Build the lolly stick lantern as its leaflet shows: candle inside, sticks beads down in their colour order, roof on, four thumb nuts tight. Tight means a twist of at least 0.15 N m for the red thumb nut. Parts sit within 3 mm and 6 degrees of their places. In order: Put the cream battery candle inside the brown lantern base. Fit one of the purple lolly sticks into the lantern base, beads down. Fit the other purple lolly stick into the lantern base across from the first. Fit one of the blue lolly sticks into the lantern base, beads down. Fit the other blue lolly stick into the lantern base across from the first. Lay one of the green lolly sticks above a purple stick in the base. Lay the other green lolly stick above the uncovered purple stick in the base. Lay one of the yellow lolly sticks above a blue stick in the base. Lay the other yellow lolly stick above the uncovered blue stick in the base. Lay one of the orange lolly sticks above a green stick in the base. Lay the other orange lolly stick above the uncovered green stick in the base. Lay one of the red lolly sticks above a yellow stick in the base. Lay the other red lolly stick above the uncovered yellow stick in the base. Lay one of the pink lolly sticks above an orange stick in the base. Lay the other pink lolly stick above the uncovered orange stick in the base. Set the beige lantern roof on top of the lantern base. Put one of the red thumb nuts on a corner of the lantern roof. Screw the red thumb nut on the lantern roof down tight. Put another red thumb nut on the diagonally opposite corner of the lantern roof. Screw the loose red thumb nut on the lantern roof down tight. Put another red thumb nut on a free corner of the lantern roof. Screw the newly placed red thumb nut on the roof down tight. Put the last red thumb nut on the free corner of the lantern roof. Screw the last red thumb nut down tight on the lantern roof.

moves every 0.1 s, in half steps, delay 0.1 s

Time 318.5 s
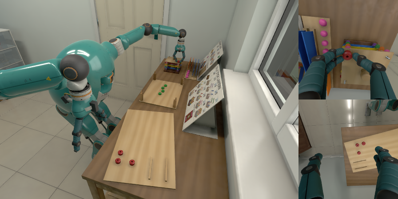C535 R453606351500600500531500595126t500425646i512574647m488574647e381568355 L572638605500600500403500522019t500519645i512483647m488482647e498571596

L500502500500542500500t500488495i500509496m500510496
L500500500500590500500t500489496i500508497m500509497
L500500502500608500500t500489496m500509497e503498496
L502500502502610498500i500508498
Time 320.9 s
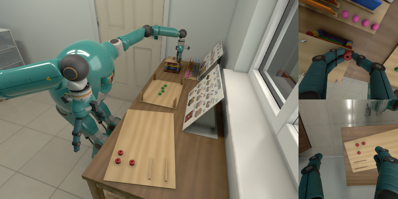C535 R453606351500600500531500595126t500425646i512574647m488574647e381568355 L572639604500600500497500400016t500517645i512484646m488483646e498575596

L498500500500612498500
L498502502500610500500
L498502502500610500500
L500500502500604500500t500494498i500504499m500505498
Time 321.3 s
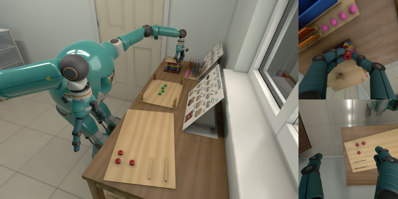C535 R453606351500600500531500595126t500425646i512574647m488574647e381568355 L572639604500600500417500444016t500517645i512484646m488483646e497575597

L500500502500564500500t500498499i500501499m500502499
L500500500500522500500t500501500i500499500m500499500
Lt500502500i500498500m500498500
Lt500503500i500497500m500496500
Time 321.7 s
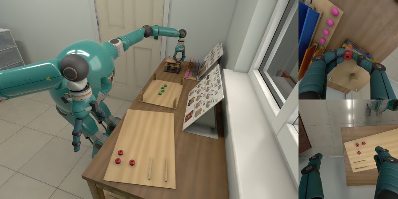C535 R453606351500600500531500595126t500425646i512574647m488574647e381568355 L572639604500600500402500480018t500518645i512483646m488482646e497575597

Lt500503500i500497500
hold
Lt500502500i500497500
Lm500499500
hold
Lt500501500
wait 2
L500500500500452500500
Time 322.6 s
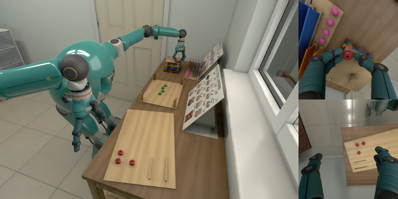C535 R453606351500600500531500595126t500425646i512574647m488574647e381568355 L572639604500600500402500480027t500523645i512479646m488478646e497575597

L500500498500406500500
L502500498500390500500e501492496
L502500500500388500500
L504498499498388500500
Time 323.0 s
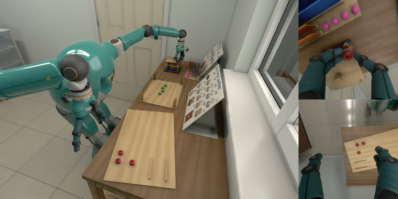C535 R453606351500600500531500595126t500425646i512574647m488574647e381568355 L572639604500600500436500424027t500523645i512479646m488478646e498575597

L502500500498388502500
L502500500500388502500
L502500502500388500500
L502500502500388500500e503494496
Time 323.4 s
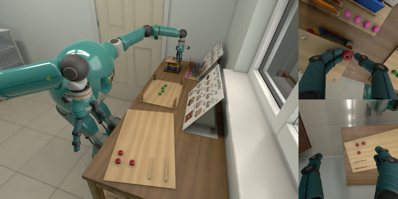C535 R453606351500600500531500595126t500425646i512574647m488574647e381568355 L572639604500600500505500400027t500523645i512479646m488478646e498575596

L502500502500388500500
L502498500498388500500
L500500502498388500500
L499500504500388502500
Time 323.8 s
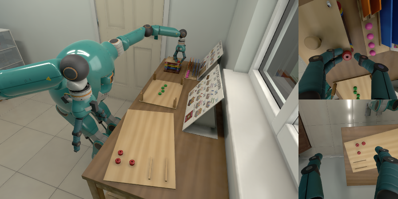C535 R453606351500600500531500595126t500425646i512574647m488574647e381568355 L573638605501600500584500446027t500523645i512479646m488478646e499574596

L500500502500388502500
L500500500498388500500e500492498
L498500502500388500500
L498498502500388502500
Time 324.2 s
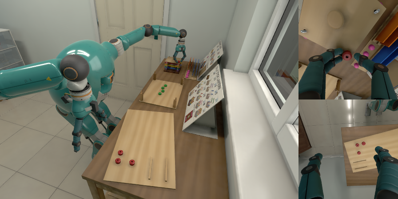C535 R453606351500600500531500595126t500425646i512574647m488574647e381568355 L573639605500600500596500528027t500523645i512479646m488478646e499573595

L498500502498388500500
L498500500498388500500
L498500500500388502500
L498500500500390502500
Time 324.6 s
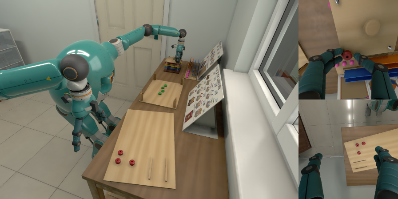C535 R453606351500600500531500595126t500425646i512574647m488574647e381568355 L572638605500600500542500591027t500523645i512479646m488478646e498573596

L498500500500388500500e498492500
L498500500498388500500
L498500498498388500500
L498500498500388502500
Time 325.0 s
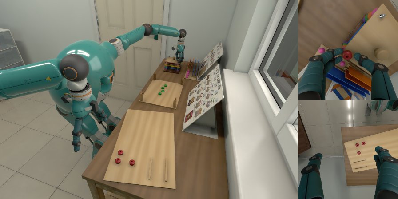C535 R453606351500600500531500595126t500425646i512574647m488574647e381568355 L572638605500600500470500595027t500523645i512479646m488478646e498572596

L498498498500396500500t500497500i500503500m500504500
L500500498500434500500t500496500i500504500m500505500
hold
Lt500496500i500504500m500505500
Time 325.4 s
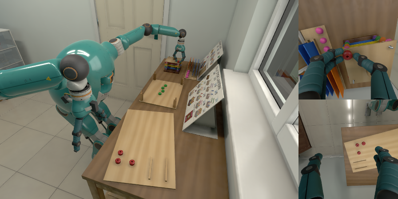C535 R453606351500600500531500595126t500425646i512574647m488574647e381568355 L572638605500600500415500552022t500520645i512481646m488481646e498572596

Lt500496500i500504500m500505500
Lt500501500m500499500
Lt500497499i500501500m500503499
Lt500488495i500507497m500510496
Lt500480491i500513494m500517493
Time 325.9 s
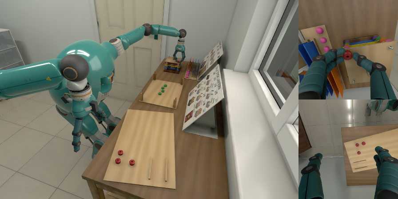C535 R453606351500600500531500595126t500425646i512574647m488574647e381568355 L572638605500600500415500552017t500518645i512484646m488483647e498572596

Lt500478489i500516493m500519492
Lt500484494i500511496m500514495
Lt500486494i500509497
hold
L500500500
L500500500500506500500
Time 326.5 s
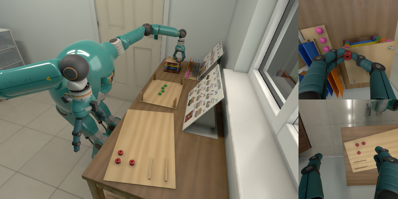C535 R453606351500600500531500595126t500425646i512574647m488574647e381568355 L572639605500600500415500552015t500516644i512485645m488484646e498572596

L500502502500538500500
L500504502500574500500e500498498
L502504502500590500500
L502504502500594500500t500484493i500511496m500515494
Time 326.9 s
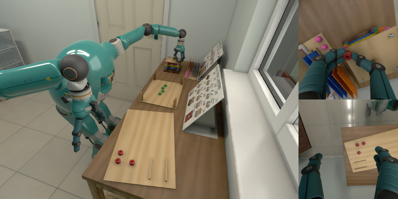C535 R453606351500600500531500595126t500425646i512574647m488574647e381568355 L572639605500600500440500580015t500516644i512485645m488484646e498572596

L502504502502594500500t500482492i500513495m500517493
L502502502502594500500t500480490i500515494m500519492
L502502502500594500500
L502502500500594498500
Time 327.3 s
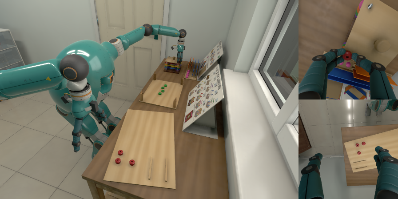C535 R453606351500600500531500595126t500425646i512574647m488574647e381568355 L572639605500600500507500600014t500516644i512486645m488484646e498573596

L502502500502594498500t500480491
L502502500502592500500t500482492i500512495m500517493e505498495
L502502500500594500500t500486495i500510497m500515495
L502502498500594500500t500483493i500511496m500516494
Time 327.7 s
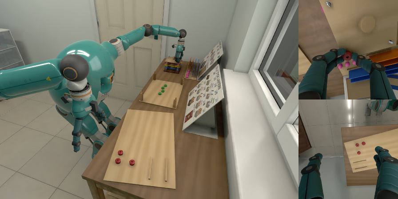C535 R453606351500600500531500595126t500425646i512574647m488574647e381568355 L572639605500600500570500571014t500516644i512486645m488484646e498573595

L502502498502594498500t500481491i500513495m500518493
L502502498502586498500t500479490i500514494
L502502500500554500500
hold
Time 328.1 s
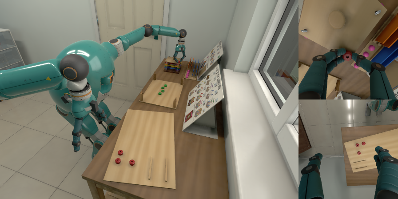C535 R453606351500600500531500595126t500425646i512574647m488574647e381568355 L572639605500600500599500514014t500516644i512486645m488484646e498574596

Lt500482492i500512495m500517493
Lt500480490i500514494m500519492
L500502500500504500500
L500504498500524500500
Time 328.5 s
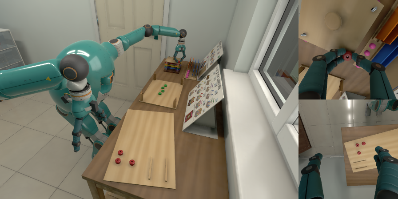C535 R453606351500600500531500595126t500425646i512574647m488574647e381568355 L573639605500600500599500511014t500516644i512486645m488484646e499574595

L500506498500544500500
L502506498500554498500
L502506498502558498500
L500506498502558500500e500496498
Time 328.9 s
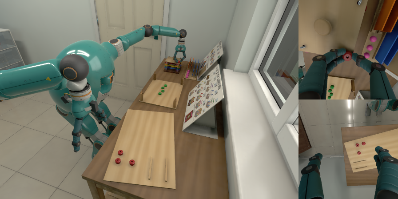C535 R453606351500600500531500595126t500425646i512574647m488574647e381568355 L573639605501600500598499478014t500516644i512486645m488484646e499574596

L500506498500556500500
L500506498500556500500
L500506500500554500500
L500506500500534500500
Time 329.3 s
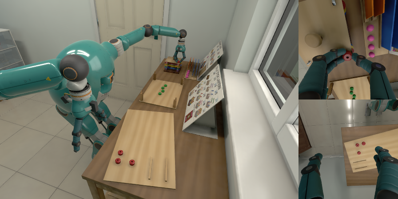C535 R453606351500600500531500595126t500425646i512574647m488574647e381568355 L573639605500600500580500440014t500516644i512486645m488484646e499574595

hold
hold
L500506500500524500500
L498508498500548500500
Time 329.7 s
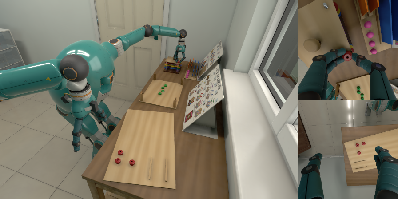C535 R453606351500600500531500595126t500425646i512574647m488574647e381568355 L573639605500600500572500430014t500516644i512486645m488484646e499574595

L498508498502556500500
L498508498502558500500
L498508500500558500500
L498508500500556500500
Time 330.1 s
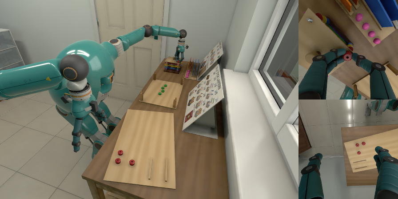C535 R453606351500600500531500595126t500425646i512574647m488574647e381568355 L573639604501600500537500407014t500516644i512486645m488484646e498575596

L498508500500556500500
L498508500500554500500
L500508500500534500500
hold
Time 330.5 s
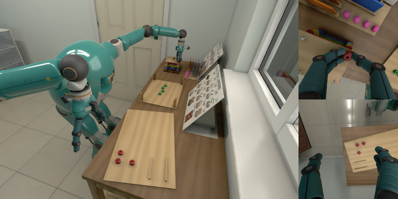C535 R453606351500600500531500595126t500425646i512574647m488574647e381568355 L572639604501600500499500400014t500516644i512486645m488484646e498575596

hold
hold
L498508502500524500500e500494500
L498508502500548500500
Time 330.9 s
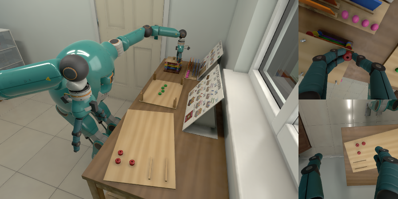C535 R453606351500600500531500595126t500425646i512574647m488574647e381568355 L572639604501600500495500400014t500516644i512486645m488484646e498575596

L498506502502556500500
L498506502502556500500
L498508502500556500500
L498508502500556502500
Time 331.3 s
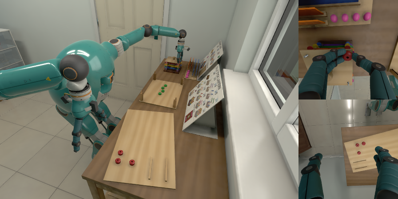C535 R453606351500600500531500595126t500425646i512574647m488574647e381568355 L572639604501600500455501411013t500516644i512487645m488484646e498574597

L498506502500558502500
L500506502500554500500
L499506504500534500500t500480491i500512495
hold
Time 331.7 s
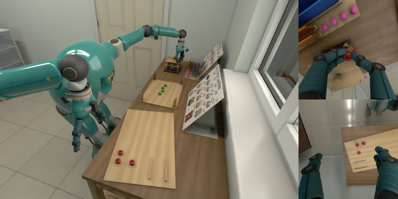C535 R453606351500600500531500595126t500425646i512574647m488574647e381568355 L572639604500600500424500435013t500516644i512488645m488484646e498575597

hold
hold
hold
hold
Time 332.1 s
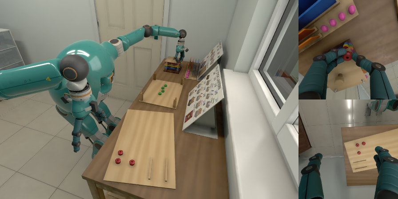C535 R453606351500600500531500595126t500425646i512574647m488574647e381568355 L572639604500600500423500437013t500516644i512488645m488484646e498575597

L499506504500514500500
L497506504500526500500
L497506504500530500500
L499506504500530500500
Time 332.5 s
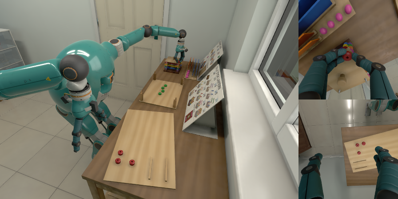C535 R453606351500600500531500595126t500425646i512574647m488574647e381568355 L572639604500600500417500444013t500516644i512488645m488484646e497575597

L499506504502532500500
L499506504502530500500
L499506504500518500500
hold
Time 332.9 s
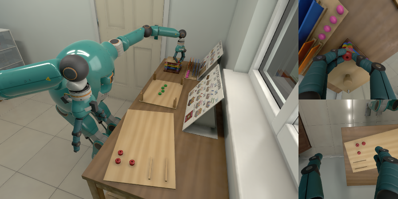C535 R453606351500600500531500595126t500425646i512574647m488574647e381568355 L571639604500600500407500464013t500516644i512487645m488484646e497575597

L499506504500502500500
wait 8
Lt500481492i500511496m500518493
L500502502t500491496i500505498m500509497
L500498500t500501500i500500501m500500501
L500498500t500502500i500499500m500498500
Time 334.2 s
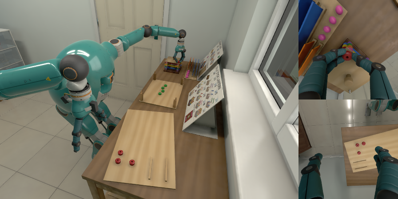C535 R453606351500600500531500595126t500425646i512574647m488574647e381568355 L571639604500600500406500467013t500516644i512487645m488484646e497575597

Lt500502500i500497500m500497500
Lt500503499i500496499m500497499
Lt500503500
Lt500502500i500497500m500498500
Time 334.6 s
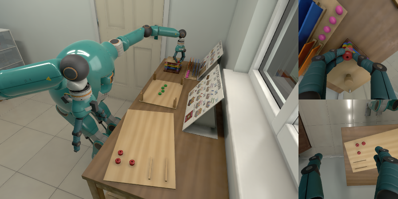C535 R453606351500600500531500595126t500425646i512574647m488574647e381568355 L571639604500600500406500467019t500519644i512484645m488481646e497575597

hold
Lm500499500
Li500498500m500499500
L500500500500472500500t500502501i500497501m500498500
L500500500500426500500i500497501e500494498
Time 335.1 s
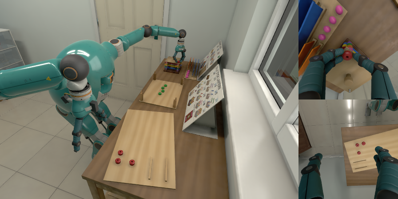C535 R453606351500600500531500595126t500425646i512574647m488574647e381568355 L571639604500600500406500467024t500521644i512481645m488479646e497575597

L502500500498396500500t500503501
L502498498498390500500i500498501
L502500500498388502500
L502500500500388502500
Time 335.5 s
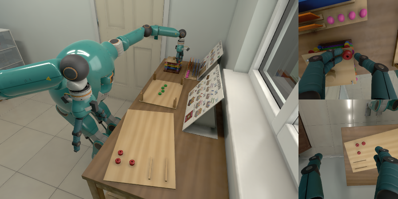C535 R453606351500600500531500595126t500425646i512574647m488574647e381568355 L572639604500600500457500410029t500524645i512478646m488478646e497574597

L502500500500388500500e503494496
L502500500500388500500
L502500500498388500500
L502500500498390500500
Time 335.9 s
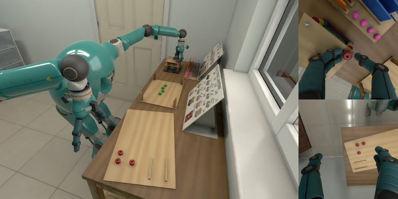C535 R453606351500600500531500595126t500425646i512574647m488574647e381568355 L572639604500600500540500408029t500524645i512477647m488477646e498574596

L502500502500388502500
L500500502500388502500
L500500502500388500500e500492498
L500500502500388500500
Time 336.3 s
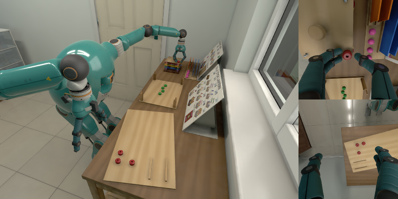C535 R453606351500600500531500595126t500425646i512574647m488574647e381568355 L572639604500600500591500459029t500524645i512477647m488477646e498574596

L500500500498388500500
L500500502498390502500i500501500
L500500502500418502500t500491500i500505500m500508500
L500500500500462500500t500490500m500510500
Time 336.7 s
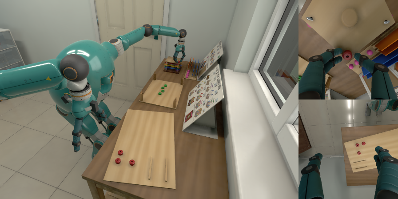C535 R453606351500600500531500595126t500425646i512574647m488574647e381568355 L572639605500600500588500548029t500524645i512478647m488478646e498573596

L500500500t500495500i500505500m500504500
Lt500501500i500505500m500501500
Li500505500m500499500
Lt500493498i500503499m500505499
Lt500484494i500509496m500511496
hold
Lt500485494i500511496m500512496
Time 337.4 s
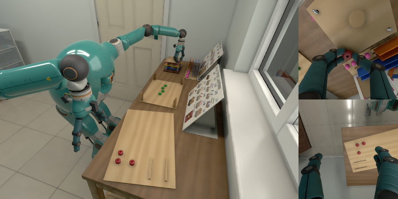C535 R453606351500600500531500595126t500425646i512574647m488574647e381568355 L572639605500600500583500556017t500518645i512484647m488483647e498573596

L500500500i500511496m500512496
L500502500
Lt500485494
L500506500500508500500t500483493i500512495m500514495
L500508500500520500500t500481492i500514495m500515495
L500508500500526500500t500481491i500514494m500515494
L500508500502528500500
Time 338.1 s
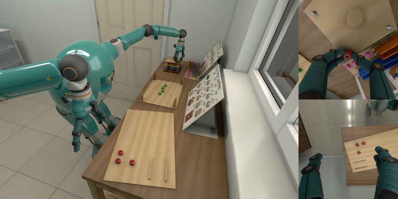C535 R453606351500600500531500595126t500425646i512574647m488574647e381568355 L572639605501600500586500550015t500516645i512484646m488484646e498574596

L500508500502528500500
L500508500500528500500
L500506502500530500500t500480491i500516494
L500506502500530500500t500479490i500517494
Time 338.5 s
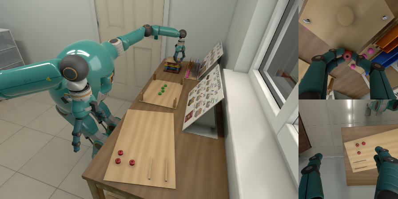C535 R453606351500600500531500595126t500425646i512574647m488574647e381568355 L572639604501600500594499534014t500516645i512483646m488486645e498574596

L500506502502520500500m500513495
L500506502502510500500
hold
hold
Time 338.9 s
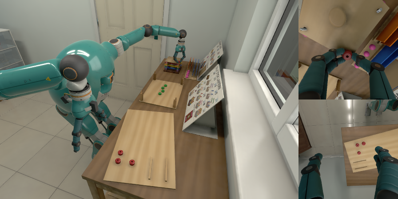C535 R453606351500600500531500595126t500425646i512574647m488574647e381568355 L572639604500600500598500518013t500515645i512483646m488486645e498574596

L499506504500512500500
L499506504500526500500
L499506504500532500500
L499506504500532500500e500496498
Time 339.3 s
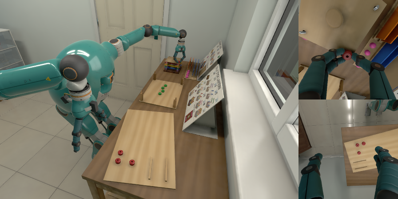C535 R453606351500600500531500595126t500425646i512574647m488574647e381568355 L572639604500600500600500508013t500515645i512484646m488486645e498574596

L499506504500532500500
L499506504502530500500
L499506504502518500500
Lt500480491i500516494m500512496
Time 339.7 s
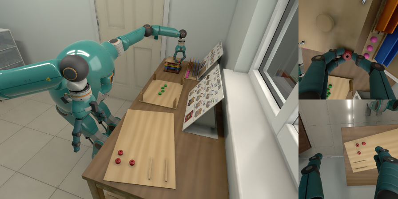C535 R453606351500600500531500595126t500425646i512574647m488574647e381568355 L572639604500600500599500485013t500515645i512484646m488487645e498574595

L499506504500502500500
hold
L499506504500504500500
L499506504500514500500
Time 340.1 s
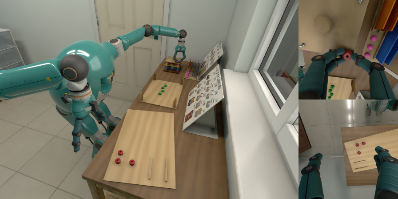C535 R453606351500600500531500595126t500425646i512574647m488574647e381568355 L572639604500600500599500483013t500515645i512484646m488487645e498574595

L499506504500524500500
L499506504500530500500
L499506504500532500500
L499506504502532498500
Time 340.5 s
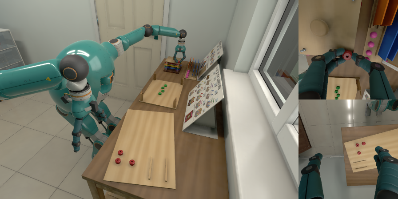C535 R453606351500600500531500595126t500425646i512574647m488574647e381568355 L572639604500600500595500468013t500515645i512484646m488487645e498574596

L499506504502530498500t500481491m500510496
L499506504500520500500
hold
hold
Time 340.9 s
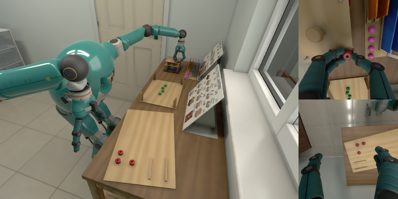C535 R453606351500600500531500595126t500425646i512574647m488574647e381568355 L572639604500600500587500450013t500515645i512484646m488487645e498574596

L499506504500524500500
L499506506500548500500
L499506506502556500500
L499506504502558500500
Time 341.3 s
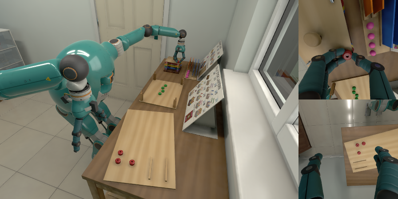C535 R453606351500600500531500595126t500425646i512574647m488574647e381568355 L572639604500600500580500440013t500515645i512484646m488487645e498574596

L499506504500558500500
L499506506500558498500
L499506506500558498500
L499506506500554500500
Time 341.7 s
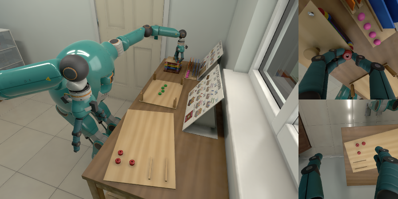C535 R453606351500600500531500595126t500425646i512574647m488574647e381568355 L572639604500600500548500412013t500515645i512484646m488487645e498575597

L501506504500534500500e505496497
L501506504
hold
hold
